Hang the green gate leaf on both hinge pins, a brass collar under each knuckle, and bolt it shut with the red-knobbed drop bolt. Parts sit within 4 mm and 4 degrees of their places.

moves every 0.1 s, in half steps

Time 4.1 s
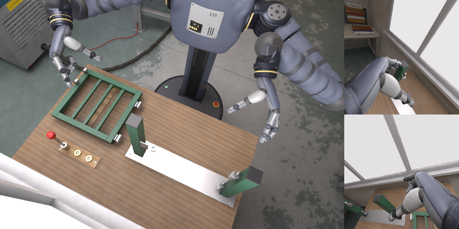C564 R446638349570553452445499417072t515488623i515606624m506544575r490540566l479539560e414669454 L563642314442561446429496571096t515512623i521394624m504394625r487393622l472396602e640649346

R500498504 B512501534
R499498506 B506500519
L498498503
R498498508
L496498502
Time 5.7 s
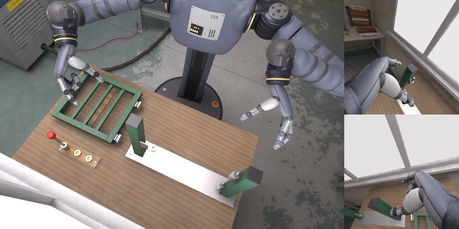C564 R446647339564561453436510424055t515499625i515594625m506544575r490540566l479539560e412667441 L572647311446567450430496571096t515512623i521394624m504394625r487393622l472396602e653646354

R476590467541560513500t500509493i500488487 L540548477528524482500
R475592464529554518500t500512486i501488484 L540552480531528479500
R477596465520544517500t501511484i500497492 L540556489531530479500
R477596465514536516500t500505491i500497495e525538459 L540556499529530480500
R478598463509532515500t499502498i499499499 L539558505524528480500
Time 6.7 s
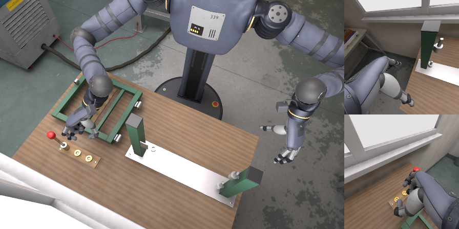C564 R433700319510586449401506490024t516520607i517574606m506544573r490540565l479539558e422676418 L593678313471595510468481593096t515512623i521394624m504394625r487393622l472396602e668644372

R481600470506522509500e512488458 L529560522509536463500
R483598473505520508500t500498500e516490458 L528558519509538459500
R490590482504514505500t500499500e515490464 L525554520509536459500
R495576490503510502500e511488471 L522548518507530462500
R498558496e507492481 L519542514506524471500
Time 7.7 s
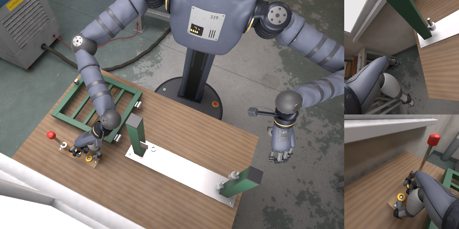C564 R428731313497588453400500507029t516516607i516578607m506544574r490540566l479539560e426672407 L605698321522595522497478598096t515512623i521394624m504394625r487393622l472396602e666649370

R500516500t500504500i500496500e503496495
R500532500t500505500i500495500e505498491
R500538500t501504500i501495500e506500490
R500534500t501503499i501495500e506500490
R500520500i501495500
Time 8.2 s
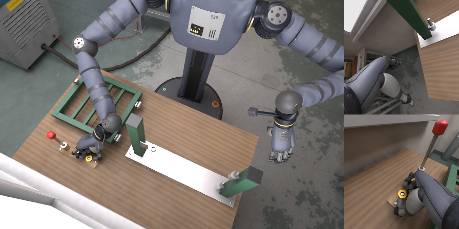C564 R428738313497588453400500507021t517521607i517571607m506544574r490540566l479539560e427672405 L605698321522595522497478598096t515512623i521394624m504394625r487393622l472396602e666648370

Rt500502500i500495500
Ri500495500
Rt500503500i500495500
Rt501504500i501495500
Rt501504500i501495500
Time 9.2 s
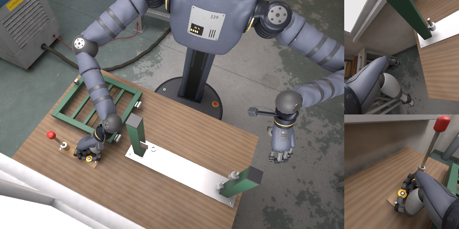C564 R428739313497588453400500507011t518528606i518564608m506544572r490540564l479539558e427672405 L605698321522595522497478598096t515512623i521394624m504394625r487393622l472396602e666648370

Ri501493497m500500497r500500497l501501497
R500496500t499502499i500495498m500500497r500500497
R500478500t499500499i500497499m500500497r500500497l500500498
R501454498500498500500m500500497l500500498
R507428485500490500500m500500497r500501498
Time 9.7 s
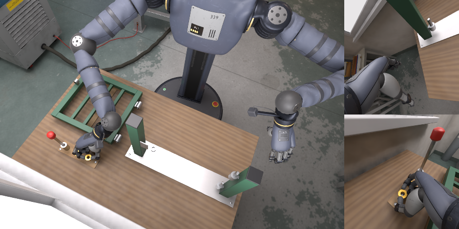C564 R429732313497588453400500506011t517527606i518563608m506544567r490540560l479540554e426670405 L605698321522595522497478598096t515512623i521394624m504394625r487393622l472396602e666648370

R517414473502478501500t500502499i501495498l500501499
R527406460502470501500
R532408452500468500500
R540410447498466499500
R545412445500464500500
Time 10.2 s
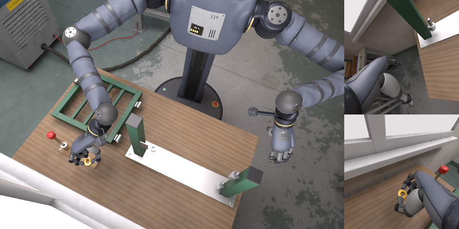C564 R438708301511588454403500477011t517527607i518563608m506544566r491541559l479541553e424659402 L605698321522595522497478598096t515512623i521394624m504394625r487393622l472396602e666648370

R549414446500464500500
R556418447500464500500
R562424449500464500500
R570428451498466499500
R578436456498468499500
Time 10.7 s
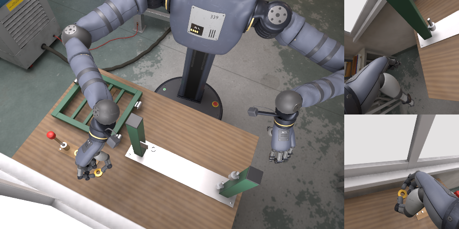C564 R455687287525588460415500447011t517527607i518563608m506544566r491541559l479541553e428650394 L605698321522595522497478598096t515512623i521394624m504394625r487393622l472396602e666648370

R586444463500470500500
R596454470500474500500
R601464477500476500500
R607478486500478500500
R609490494498482499500
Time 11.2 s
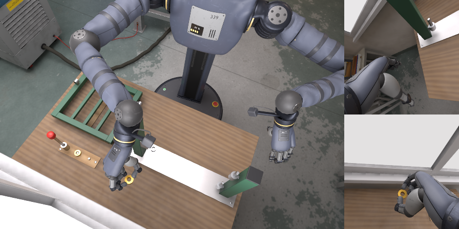C564 R482677281533588467430500429011t517527607i518563608m506544566r491541559l479541553e438645383 L605698321522595522497478598096t515512623i521394624m504394625r487393622l472396602e666648370

R609504501498484499500
R609512506500486500500
R609524510500488500500
R606532515500488500500
R601544519500486500500
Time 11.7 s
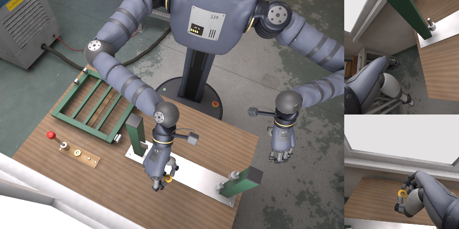C564 R511683284537588471439500421011t517527607i518563608m506544566r491541559l479541553e450647375 L605698321522595522497478598096t515512623i521394624m504394625r487393622l472396602e666648370

R597550522501484498500
R594556522501484498500
R591558520498484499500
R589564519498484499500
R588564517500482500500
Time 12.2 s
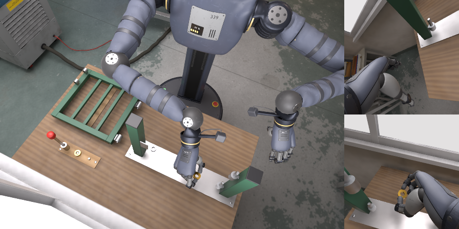C564 R536699289541588477452500412011t517527607i518563608m506544566r491541559l479541553e462655372 L605698321522595522497478598096t515512623i521394624m504394625r487393622l472396602e666648370

R590562510500482500500
R588556502500484500500m500500501r499501500
R572540493500488500500
R556522485t500503498
R543512484500498500500t500504498i501494498m500500498r500501499l500500499
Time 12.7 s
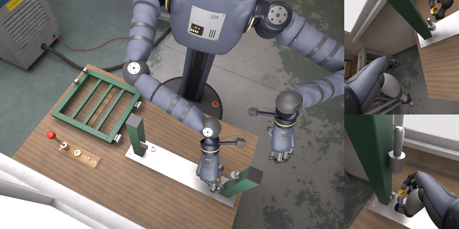C564 R556710288543588482462500408011t518528607i518563608m506544567r490541559l478541553e479661369 L605698321522595522497478598096t515512623i521394624m504394625r487393622l472396602e666648370

R534508486r500501498
R520504491t499502498i501495498m500501498
R507500497m500501500
Rm500500501r500500501l501500501
hold
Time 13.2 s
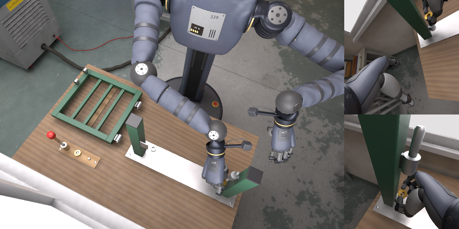C564 R560711287543588482462500408011t517528607i518564609m506544565r490542558l479541553e485661368 L605698321522595522497478598096t515512623i521394624m504394625r487393622l472396602e666648370

Rm500499501
hold
R501502498
R505504496
R507510497
R504516498
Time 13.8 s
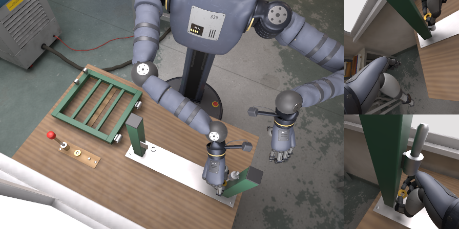C564 R561712286543588482462500408011t517528607i518564609m506544566r490542559l479541553e486661368 L605698321522595522497478598096t515512623i521394624m504394625r487393622l472396602e666648370

R500526500
R498538499m500500501r500499501
R498544499
R498538499
R498526499
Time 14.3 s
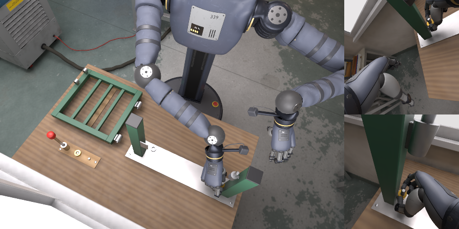C564 R561721286543588482462500408011t517528607i518563608m506544567r490541560l479541554e489666370 L605698321522595522497478598096t515512623i521394624m504394625r487393622l472396602e666648370

hold
Rt499503498m500500499r500501499
Rt499504498i500494498m500501498r500501498l500500499
Rl500501498
Rt500502499i501497499r500500499l500500499
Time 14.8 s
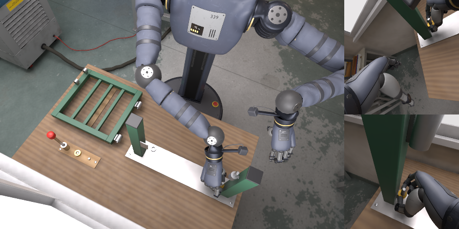C564 R561722286543588482462500408011t517528607i518563608m506545565r490542558l478541552e489666370 L605698321522595522497478598096t515512623i521394624m504394625r487393622l472396602e666648370

Rt500500499i501500500m500499501r500499501l500500501
R496504500t500498500i500501500
Rt499497500i499503500r500500501
R487500506t499496500i499505500m500500501
R470496515t498492500i499509500m500500503r500500502l500500501e459510505
R449490523500502500500t498490501i499511500m500500505r500499504l501498503
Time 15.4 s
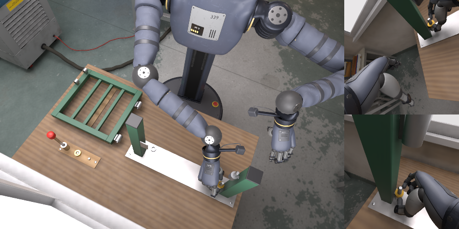C564 R558723287543588482462500408019t517522607i517569608m506544567r490542560l478541554e484667370 L605698321522595522497478598096t515512623i521394624m504394625r487393622l472396602e666648370

R432484527501508498500t499494500i499508499m500500505r500499505l501499504
R422468525506518494500m500500504r500499504l500500503
R417450517512530488500m500500503l500500502
R418434508517538484500r500500502
R421426503519542484500
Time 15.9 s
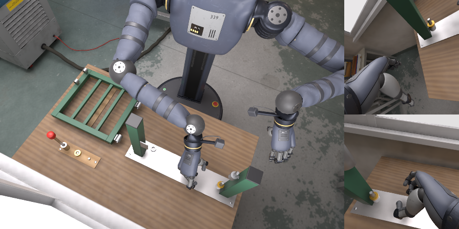C564 R537712292546586479444510418029t516516607i516577607m506543574r490540565l479540558e465664373 L605698321522595522497478598096t515512623i521394624m504394625r487393622l472396602e666648370

R422422497525544482500l500500501
R421424494528544482500
R417426494529544483500
R414432494533544485500l500499501
R408442498533542488500
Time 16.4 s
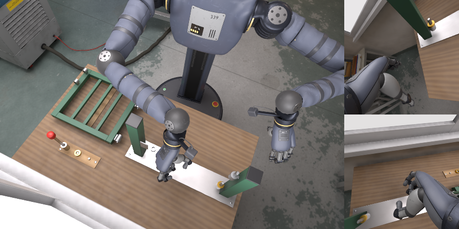C564 R515693291551584480420537453029t516516607i516577607m506543574r490540566l478539559e458654373 L605698321522595522497478598096t515512623i521394624m504394625r487393622l472396602e666649370

R403454502532538489500
R398468506527536493500
R395480511525532497500
R395494515522530502500e477490511
R394506520519528507500e476500513
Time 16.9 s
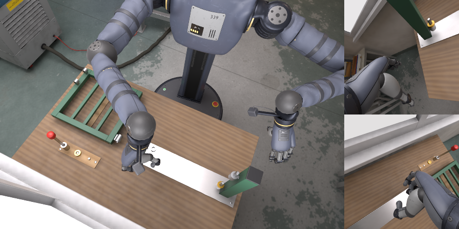C564 R488685293549586485413549491029t516516607i516577607m506543574r490540566l478539560e452647375 L605698321522595522497478598096t515512623i521394624m504394625r487393622l472396602e666648370

R397518524513528513500e468500518
R398524525510528518500e468498518
R402530527508530521500e471508520
R407536530507532523500e472512523
R410542532503534525500
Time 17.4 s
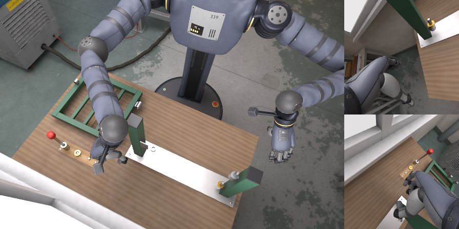C564 R460692300531594482408534520029t516516607i516577607m506543574r490540566l478539560e444648380 L605698321522595522497478598096t515512623i521394624m504394625r487393622l472396602e666648370

R412544533501536529500
R415548535500538531500
R419552537497542531500
R420556538496546530500e489514510
R423560537496550530500
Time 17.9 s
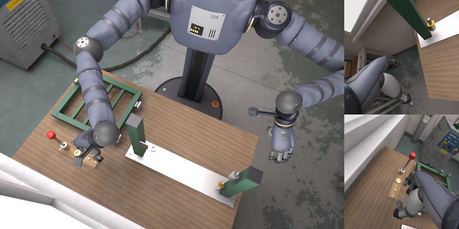C564 R436706310496597476416510554029t516516607i516577607m506543574r490540566l478539560e439653384 L605698321522595522497478598096t515512623i521394624m504394625r487393622l472396602e666649370

R424562536492552528500
R430570537491554527500
R438572532491552523500
R452572525491546518500
R469566516494534513500
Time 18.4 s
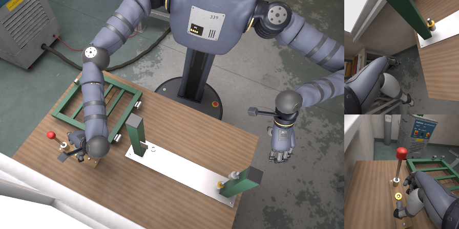C564 R417724318464591479450500586029t516516607i516577607m506543574r490540566l478539560e444662383 L605698321522595522497478598096t515512623i521394624m504394625r487393622l472396602e666649370

R488554509
R499534502
R500516500
hold
hold
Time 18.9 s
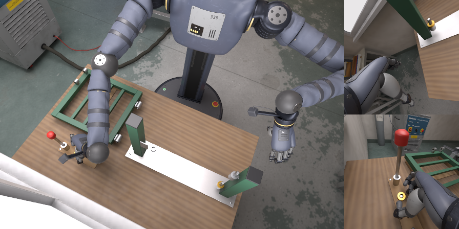C564 R415732319460590481455500590029t516516607i516577607m506543574r490540566l478539560e450666381 L605698321522595522497478598096t515512623i521394624m504394625r487393622l472396602e666649370

hold
R502512501498502499500t501505499i501495500
R501526503
R501532503i500495500
R499526502t500503500i500495500
R500516500i500495500
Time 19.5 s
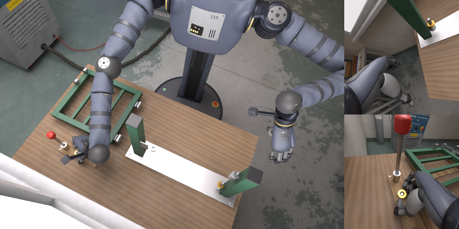C564 R415738320460590480456500590021t517521606i517571607m506543574r490540566l478539560e453669380 L605698321522595522497478598096t515512623i521394624m504394625r487393622l472396602e666649370

Rt500502500i500495500
Rt501504500i501495500
Ri501495500
Rt501504500i501495500
Rt500503500i500498500
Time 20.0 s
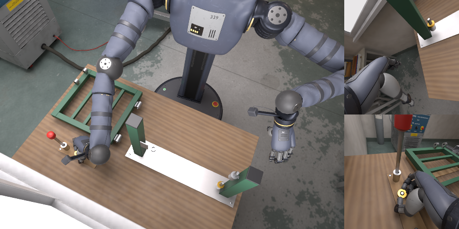C564 R415739320460590480456500590012t517526606i518564608m506543574r490540566l478539560e454669380 L605698321522595522497478598096t515512623i521394624m504394625r487393622l472396602e666649370

Ri500501500
Rt500500499i500498499r500500499l501500499
Rt500503499i501495498m500500497r500500497l501501498
Rt500504498i501493497l501500497
Rm500500497r500500497l501500497
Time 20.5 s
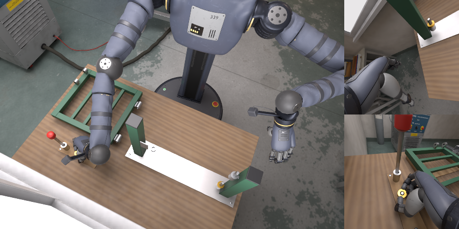C564 R415739320460590480456500590011t517528606i518564608m506544572r490540564l479539558e454669380 L605698321522595522497478598096t515512623i521394624m504394625r487393622l472396602e666649370

Rt500505498i501492497m500500497r500500497
R500498500m500500497r500500497l500500497
R500478500m500500497r500500497
R501454498500498500500
R505426491500490500500m500500497r500501497l500501498
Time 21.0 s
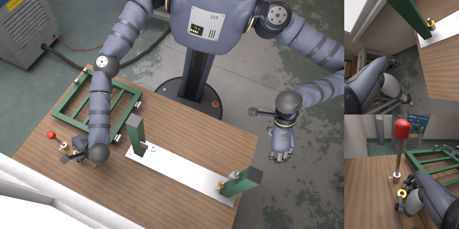C564 R415734319460590480456501590011t518528607i518564608m506544567r491540560l479539554e450667381 L605698321522595522497478598096t515512623i521394624m504394625r487393622l472396602e666649370

R511410486500480500500
R522402476500472500500m500500497l500501498
R530402467501466498500m500501498r499501498l500501499
R536402461502464501500e482438498
R537404459502462501500
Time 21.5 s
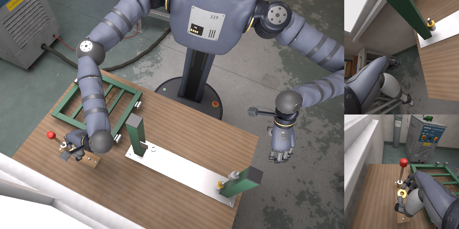C564 R422708312467590471434500575011t518528607i518563608m506544563r490542556l478541552e440653383 L605698321522595522497478598096t515512623i521394624m504394625r487393622l472396602e666649370

R542408458500460500500m500501499r500502499l500501499
R545412457500460500500
R550414456500458500500
R556418454500454500500
R564424457500452500500
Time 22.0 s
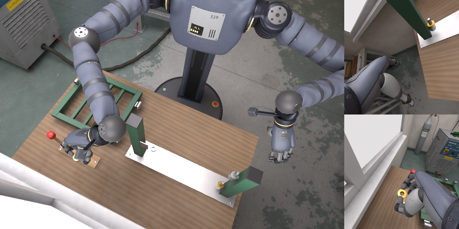C564 R435685300481590461410500544011t518528607i518563608m506545563r490543556l478542551e439639382 L605698321522595522497478598096t515512623i521394624m504394625r487393622l472396602e666648370

R573432460500452500500
R585444465500450500500
R593456467498448499500
R599470476498448499500
R604482484500450500500
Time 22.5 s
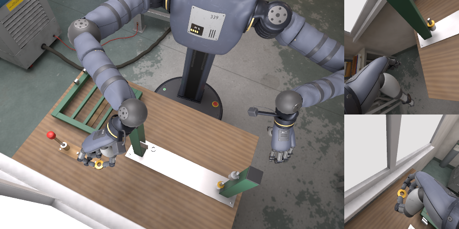C564 R459671291501590456400500498011t518528607i518563608m506545563r490543556l478542551e442632380 L605698321522595522497478598096t515512623i521394624m504394625r487393622l472396602e666648370

R607492490500452500500
R608498496500456500500
R609500498501458498500
R609500501499458497500
R608498503498460499500
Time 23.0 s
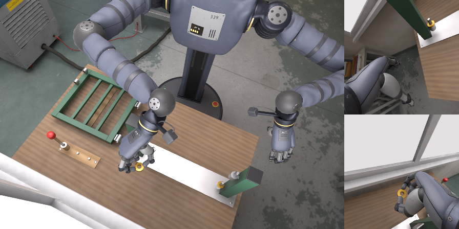C564 R489670289519590460409500458011t518528607i518563608m506545563r490543556l478542551e447631377 L605698321522595522497478598096t515512623i521394624m504394625r487393622l472396602e666648370

R607496505500460500500e529504483
R608492503500462500500e536508480
R608492503500462500500e538504481
R608492503500462500500e542494481
R608490503501462498500e544494482
